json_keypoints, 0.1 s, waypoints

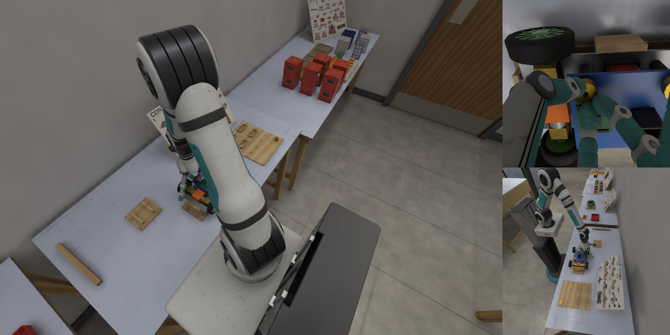R 457 -165 973, 0 0 -100, -84 -54 0, 13, tips 0 -14 146, 112 -37 130, 8 12 146, -6 13 146, -113 -37 129. Base. Camera -18 124 1735, 32 -49 -81, -83 -55 0
{"arm": {"points": [456.4, -164.4, 1093.4, 470.2, -156.1, 973.4, 442.9, -173.7, 973.4], "thumb": [0.0, -14.4, 146.3], "index": [111.7, -36.5, 130.2], "middle": [8.4, 11.5, 146.3], "ring": [-6.3, 12.7, 146.2], "little": [-112.6, -36.6, 129.3]}, "base": [0.0, 0.0, 0.000]}

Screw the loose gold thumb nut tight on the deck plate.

{"arm": {"points": [456.5, -163.2, 1091.0, 472.7, -162.0, 971.0, 439.8, -165.3, 971.1], "thumb": [0.0, -14.4, 146.6], "index": [113.4, -36.6, 128.6], "middle": [8.3, 11.3, 147.3], "ring": [-8.6, 10.3, 146.4], "little": [-112.9, -36.7, 129.1]}, "base": [0.1, 0.1, 0.000]}
